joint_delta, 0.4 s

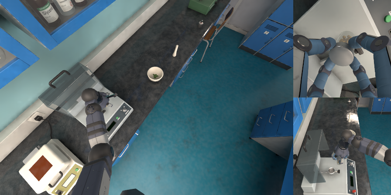R joints -55 26 72 0 -86 -135, 289 409 1026, 12 17 -98, -98 -16 -15, 34, tips 0 -25 145, 25 0 146, 0 25 145, -25 0 145. Torso joints 630. Base. Camera 246 32 1774, 30 21 -93, 58 -81 0

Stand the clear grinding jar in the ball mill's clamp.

R424535445513519491485t500517492i474502487m499474487r525499487 B500500500
